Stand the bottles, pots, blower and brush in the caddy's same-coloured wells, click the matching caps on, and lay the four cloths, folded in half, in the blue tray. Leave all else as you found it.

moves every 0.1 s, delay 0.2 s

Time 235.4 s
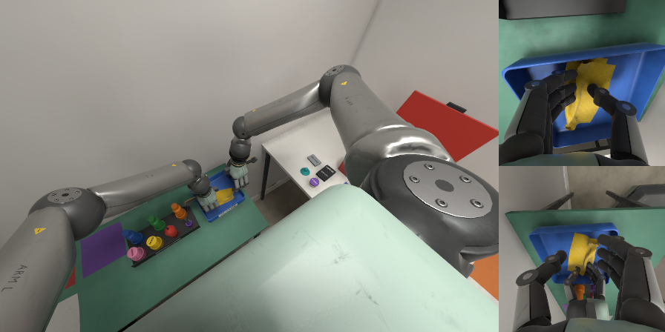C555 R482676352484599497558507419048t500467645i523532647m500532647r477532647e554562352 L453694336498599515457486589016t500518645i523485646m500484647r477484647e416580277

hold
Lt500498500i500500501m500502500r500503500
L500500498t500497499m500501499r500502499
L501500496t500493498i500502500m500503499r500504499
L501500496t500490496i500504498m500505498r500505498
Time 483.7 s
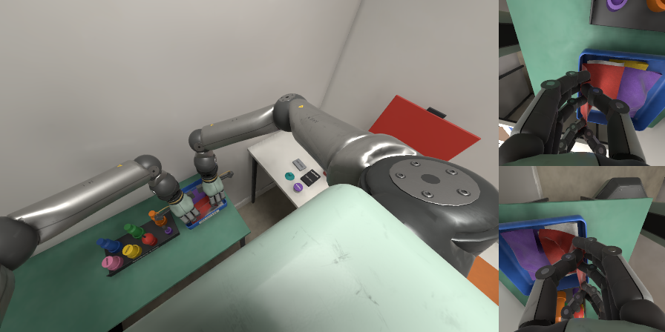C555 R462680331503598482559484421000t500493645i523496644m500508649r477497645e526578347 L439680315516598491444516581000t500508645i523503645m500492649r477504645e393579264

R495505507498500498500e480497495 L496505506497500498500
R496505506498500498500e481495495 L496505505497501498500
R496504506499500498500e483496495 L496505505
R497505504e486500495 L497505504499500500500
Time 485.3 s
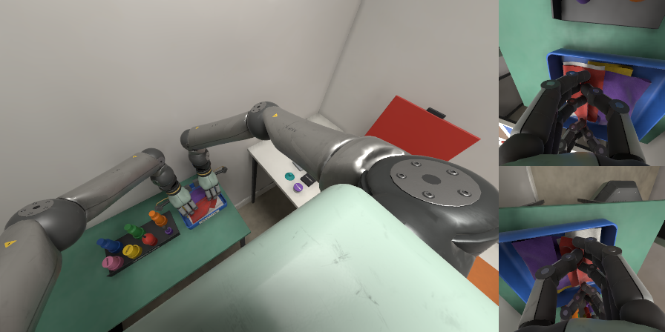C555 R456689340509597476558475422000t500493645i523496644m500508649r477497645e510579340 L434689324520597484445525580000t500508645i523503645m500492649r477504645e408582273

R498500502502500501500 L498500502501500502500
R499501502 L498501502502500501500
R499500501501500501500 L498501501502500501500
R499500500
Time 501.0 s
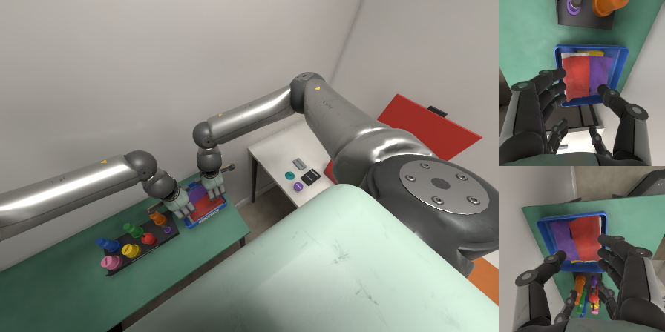C555 R460663337485598511553517417049t500466645i523533647m500533646r477533647e535566352 L434663321496598518444482581049t500534645i523467647m500467647r477467647e386567262

hold
R501504499495499497500t500502500i500498500m500498500r500498500
R502508499490499494500t500505500i500495500m500495500r500495500
R502510499488499492500t500503500i500498500m500498500r500498500
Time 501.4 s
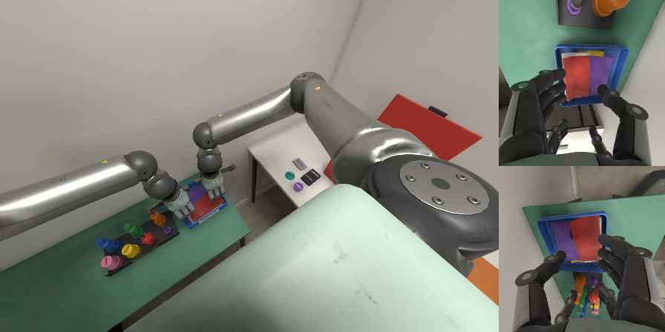C555 R460664337485598510554517417049t500466645i523533647m500533646r477533647e535566352 L435663320496598518444483581049t500534645i523467647m500467647r477467647e386567262

R501510498487499491500t500501500i500499500r500498500
R501510498487499491500i500499500m500499500
R502510498487499491500t500504499i500497499m500498499r500497499e475502494
R503511497487499491500t500501500i500498500m500499500r500498500e471498493
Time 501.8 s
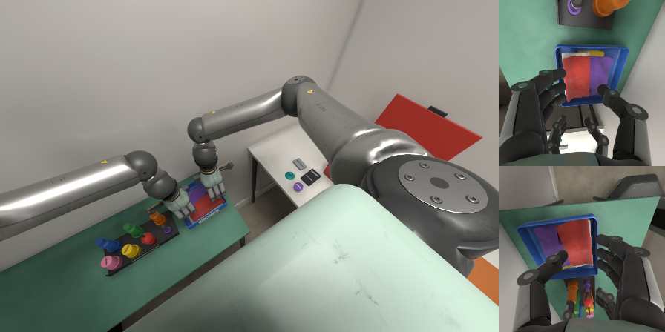C555 R461668336497600491555494417044t500468645i523530647m500530647r477530647e531568351 L435663320496598518444483581049t500534645i523467647m500467647r477467647e386567262

R503511498487498491500t500502500e467496491
R502511498487498491500t500505499i500497499m500498500r500497499e462499488
R501511499487499491500t500501500i500499500m500500501r500499500e459502483
R502511498488499492500i500501500m500499500e458506480
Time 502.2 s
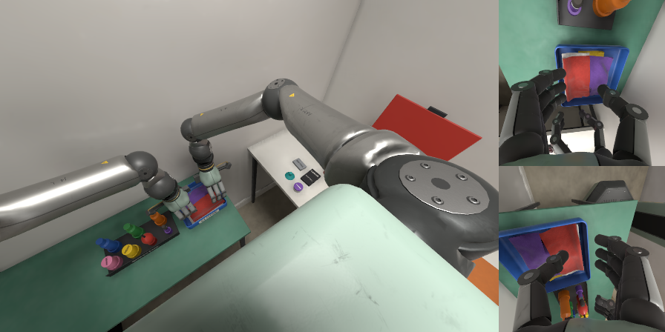C555 R462674335511595472555470422041t500470645i523528647m500529646r477528647e519568348 L435664320496598518444483581049t500534645i523467647m500467647r477467647e386567262

R502509498489499493500i500501500r500501500
R501507498493500496500i500501500
R501506498
R503506499
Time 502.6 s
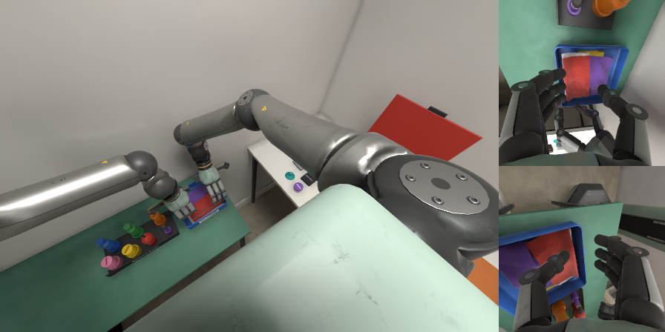C555 R463678335521588457551452429039t500472644i523528647m500528647r477527647e503570340 L435663320496598518444483581049t500534645i523467647m500467647r477467647e386567262

R503506498
R502506498
R501506498
R500505498
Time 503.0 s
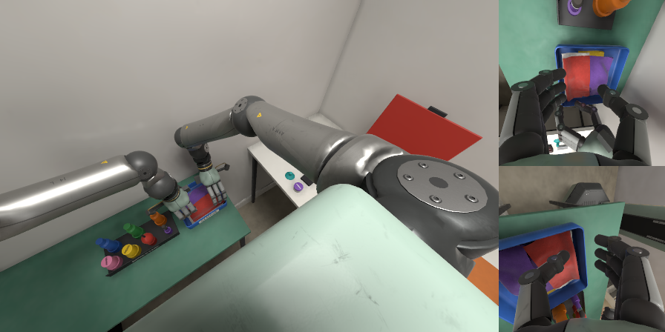C555 R463681335522586455551450430039t500471645i523528646m500528646r477528646e500573338 L435663320496598518444483581049t500534645i523467647m500467647r477467647e386567262

R501505498
R502506498
R502506498
R502506498
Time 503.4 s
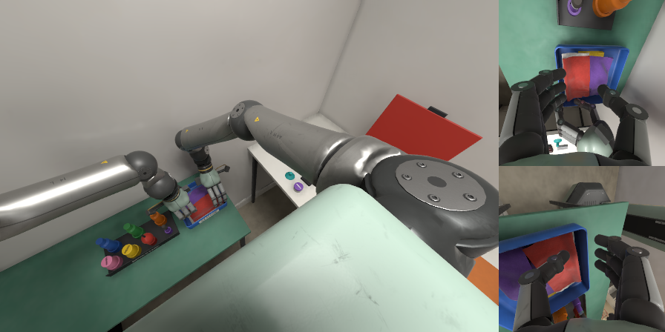C555 R463684335522586455551450429039t500471645i523528646m500528646r477528646e499575336 L435664320496598518444483581049t500534645i523467647m500467647r477467647e386567262

R501506499
R501505498
R502505497
R503503497
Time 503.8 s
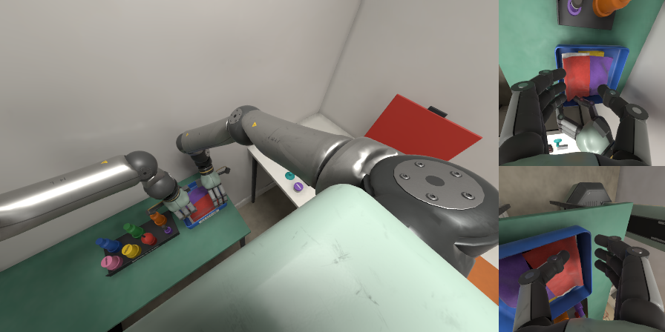C555 R463687334522587455551450429039t500471645i523528646m500528646r477528646e498577334 L435663320496598518444483581049t500534645i523467647m500467647r477467647e386567262

R503501496
R503500496
R504499496
R503498496
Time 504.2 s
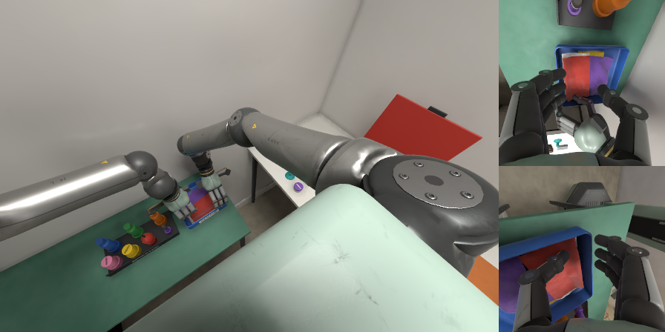C555 R464689333522586455551450430039t500471645i523528646m500528646r477528646e498579334 L435663320496598518444483581049t500534645i523467647m500467647r477467647e386567262

R503498496
R503499496
R503499496
R503499495
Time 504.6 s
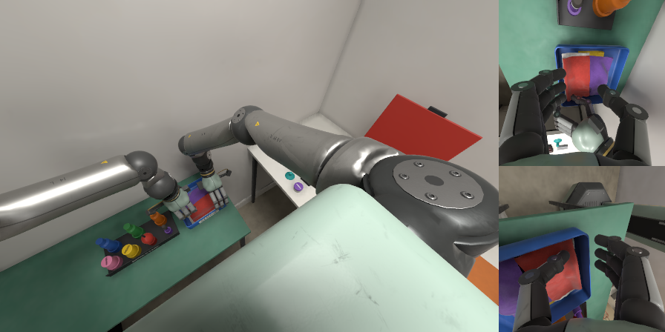C555 R464688332522587455551450429039t500471645i523528646m500528646r477528646e500578335 L435663320496598518444483581049t500534645i523467647m500467647r477467647e386567262

R503499495
R503499496
R503499496
R503499496
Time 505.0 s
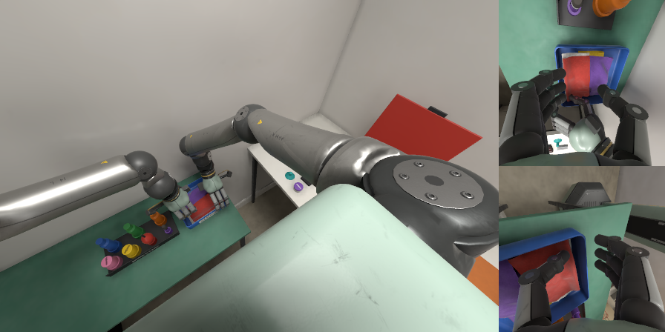C555 R465688331522587455551450429039t500471645i523528646m500528646r477528646e501578336 L435663320496598518444483581049t500534645i523467647m500467647r477467647e386567262

R503499496
R503499496
R503499496
hold
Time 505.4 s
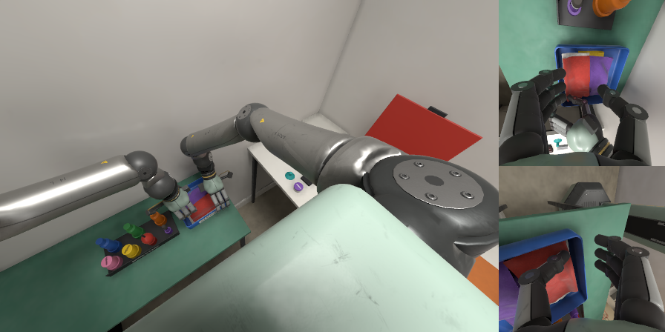C555 R466689330522587455551450429039t500471645i523528646m500528646r477528646e503578337 L435664320496598518444483581049t500534645i523467647m500467647r477467647e386567262

hold
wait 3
R502499498
hold
hold
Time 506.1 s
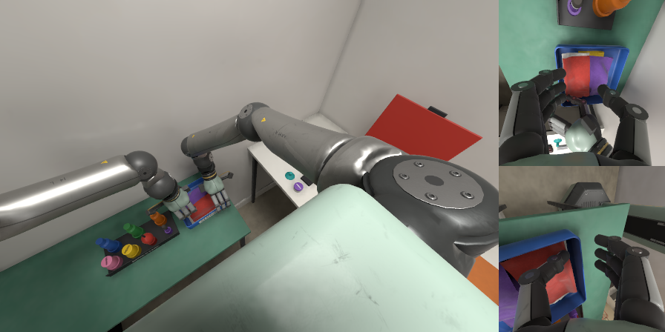C555 R466689329522587455551450429039t500471645i523528646m500528646r477528646e504578338 L435664320496598518444483581049t500534645i523467647m500467647r477467647e386567262

hold
hold
R501494498 L503498494501500500500t500503500i500497500m500497500r500497500
R502490498 L505497489t500507500i500493500m500493500r500493500
R502488499 L505496486t500510500i500490500m500490500r500490500
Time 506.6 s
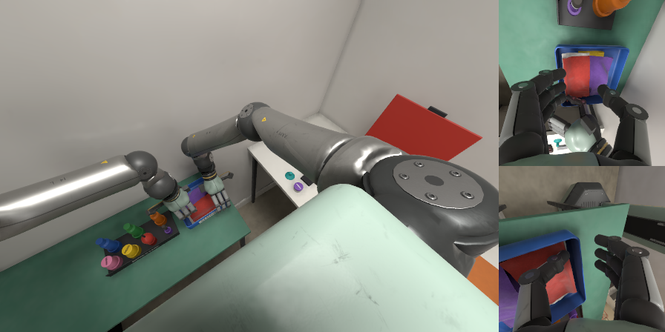C555 R467688329522587455551450429039t500471645i523528646m500528646r477528646e504578338 L435663320496598518444483581049t500534645i523467647m500467647r477467647e386567262

R502488499 L505496486501500501500t500512500i500488500m500488500r500488500
R501488499 L506496486t500511500i500490500m500490500r500490500
R502488498t500497500i500502500m500502500r500502500 L506497485e497497498
R503488497501500500500t500494500i500506500m500505500r500506500 L506497485501500500500
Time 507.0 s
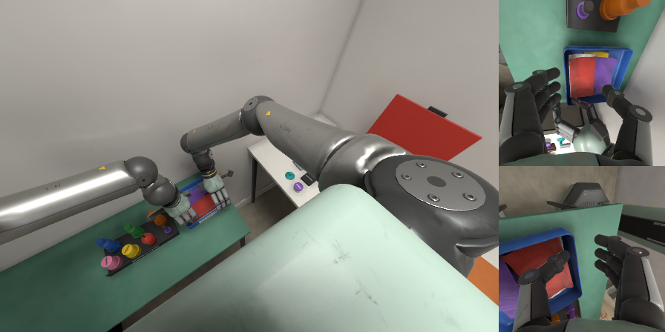C555 R467684329522587455551451429039t500471645i523528646m500528646r477528646e506575341 L437662315496598520445481581069t500544645i523457647m500457647r477457647e384567261

R504488496503500501500t500490500i500509500m500509500r500509500 L506496486
R507485494506500504500t500488500i500511500m500511500r500511500 L507496486501500501500t500501500
R510482492509501507500t500487500i500512500m500512500r500512500 L506496486
R512481491510501508500t500487500i500512500m500512500r500512500 L507496485
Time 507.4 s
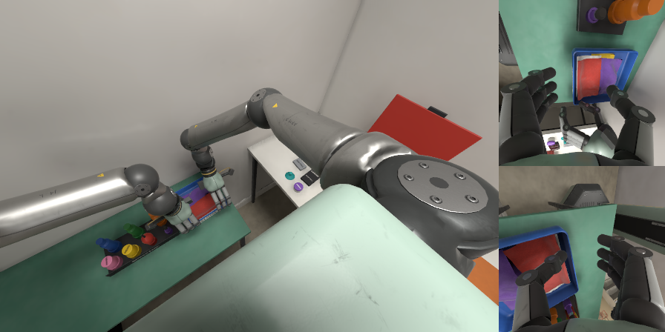C555 R468679328521588458551454428050t500465645i523534646m500534646r477534646e510571343 L440661309495598521445480581079t500549645i523453647m500452647r477453647e384566259

R511481490511501508500i500509500m500509500r500509500 L507496486501500500500e499493501
R511481489511501508500 L506497486e500486504
R511481489511501508500 L505497486e502489504
R512483488511501508500 L505497485501500501500
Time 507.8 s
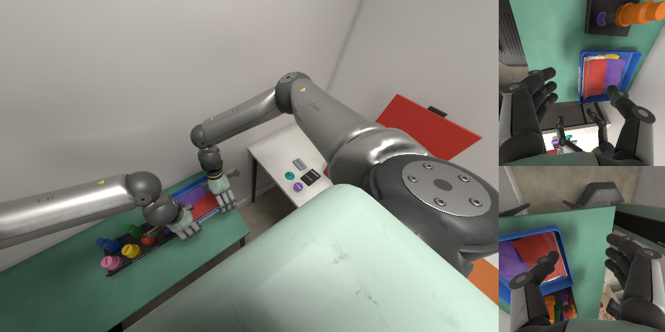C555 R472671325509596473555472421076t500453645i523546647m500546647r477546646e527565350 L442660303495597522445478581079t500549645i523453647m500452647r477453647e383565259

R512484487511501508500 L506496485
R513485485510501507500 L506496485e502492504
R514486484508501506500 L506496485e503487506
R514489484508501506500 L506496486501500500500e503492504
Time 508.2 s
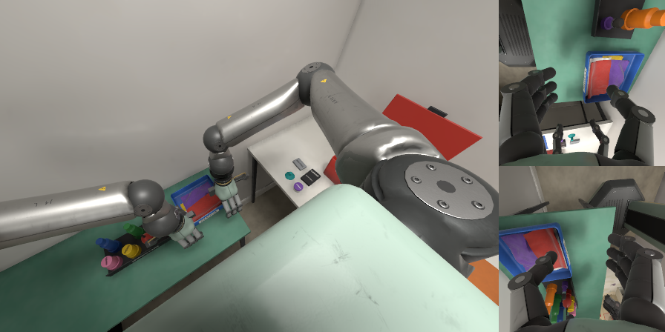C555 R476665321499599487556490418078t500451645i523547647m500547647r477547646e539561353 L444659298494597523445477580079t500549645i523453647m500452647r477453647e383562261

R514490484508501505500 L506497486e501497502
R514491483508501505500 L505497485e503496503
R513491483509501505500 L505496486501500501500e505492507
R513492483508501505500 L506496486e509487510
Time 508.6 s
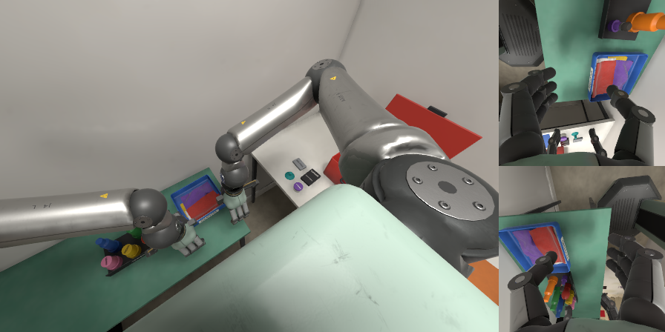C555 R482660315489599500555506416079t500451645i523547647m500547647r477547646e545560353 L446657292494597524445476580079t500549645i523453647m500452647r477453647e385558263

R513492483508501505500 L506497485e509490508
R512493485507501504500 L506497485501499500500
R508494489505500503500 L505496486
R504497494 L504497487e507495505
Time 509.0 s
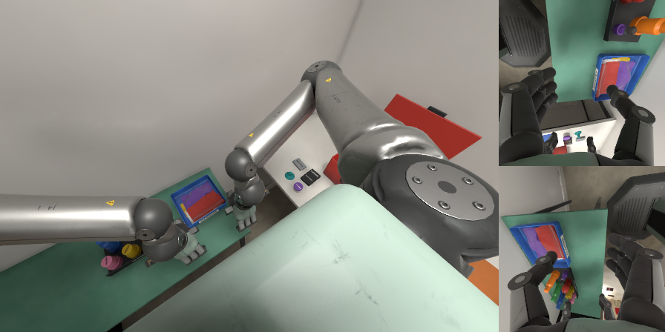C555 R488656308481597514552522417079t500451645i523547647m500547647r477547646e543560353 L449656285493596525445475580079t500549645i523453647m500452647r477453647e388554267

R501499497501500500500 L504497489e507493507
L503498493e504495505
Re501497500 L501499497500500501500e502498501
hold
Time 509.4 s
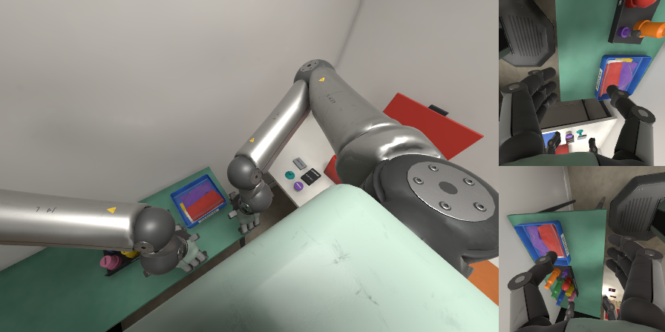C555 R490653306479596517551526418079t500451645i523547647m500547647r477547646e538559353 L451653281493596526445475579079t500549645i523453647m500452647r477453647e391550270

hold
hold
hold
hold
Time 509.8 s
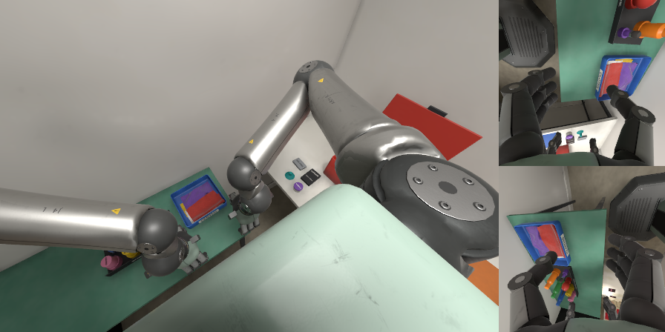C555 R490655306479596517551526418079t500451645i523547647m500547647r477547646e538560353 L451655280492596526445474579079t500549645i523453647m500452647r477453647e392552270

R499499499 L501499499
hold
R500499498
hold
hold
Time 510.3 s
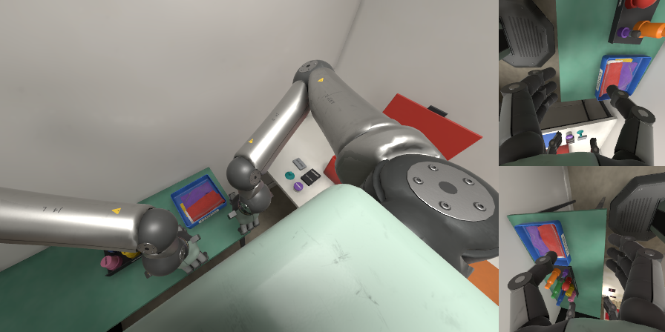C555 R489654306479596517551526418079t500451645i523547647m500547647r477547646e538560353 L451654280492596526445474579079t500549645i523453647m500452647r477453647e392552271

hold
hold
hold
hold
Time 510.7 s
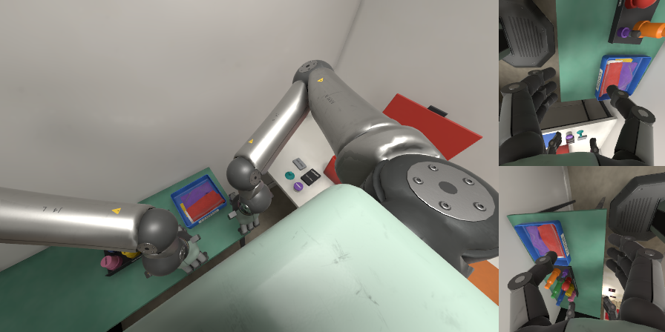C555 R490654306479596517551526418079t500451645i523547647m500547647r477547646e538560353 L451654280492596526445474579079t500549645i523453647m500452647r477453647e392552271

hold
hold
hold
hold
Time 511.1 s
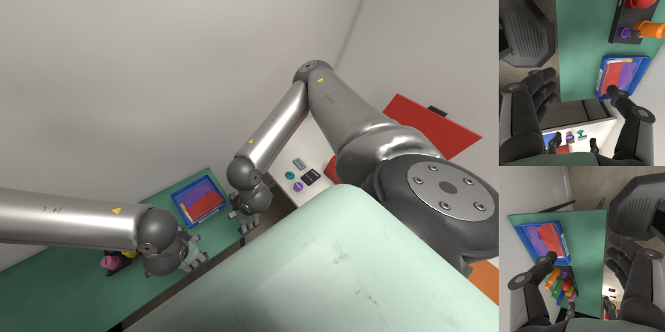C555 R490654306479596517551526418079t500451645i523547647m500547647r477547646e538560353 L451654280492596526445474579079t500549645i523453647m500452647r477453647e392552271

done
